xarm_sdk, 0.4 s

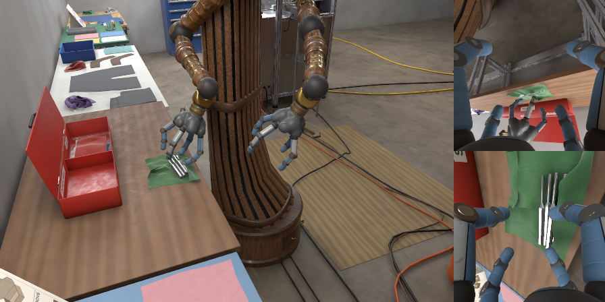R -67 -609 929, -32 -43 -85, 93 5 -37, 94, tips 0 -57 179, 57 0 179, 0 57 179, -56 0 179. L 272 -496 972, -49 -15 -86, 79 -50 -36, 160, tips 0 89 179, 90 0 179, 0 -90 179, -90 0 179. Base. Camera 654 -1505 1599, -42 75 -51, 88 47 -3
right.set_servo_cartesian([-66.9, -609.2, 929.4, -156.1, 22.2, 102.7])
right.set_gripper_position(408)
right.move_thumb(0.0, -56.8, 178.9)
right.move_index(56.7, -0.3, 178.8)
right.move_middle(0.2, 56.6, 178.9)
right.move_ring(-56.3, -0.2, 178.7)
left.set_servo_cartesian([272.1, -495.9, 972.5, -157.2, 21.3, 66.5])
left.set_gripper_position(694)
left.move_thumb(0.0, 89.4, 178.6)
left.move_index(89.6, 0.1, 178.9)
left.move_middle(0.0, -89.9, 178.7)
left.move_ring(-90.1, 0.0, 179.0)
base.move(0.0, 0.0, 0.0)

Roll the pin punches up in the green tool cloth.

right.set_servo_cartesian([-64.6, -595.3, 933.3, -156.1, 22.2, 102.7])
right.set_gripper_position(455)
right.move_thumb(0.0, -61.5, 178.9)
right.move_index(61.8, -0.3, 178.8)
right.move_middle(0.2, 61.8, 178.9)
right.move_ring(-62.1, -0.2, 178.7)
left.set_servo_cartesian([272.2, -495.8, 972.5, -157.2, 21.3, 66.6])
left.move_thumb(0.0, 89.6, 178.5)
left.move_index(90.2, 0.1, 178.4)
left.move_middle(0.0, -89.4, 178.5)
left.move_ring(-90.2, 0.0, 178.5)
base.move(-0.1, -0.1, 0.0)
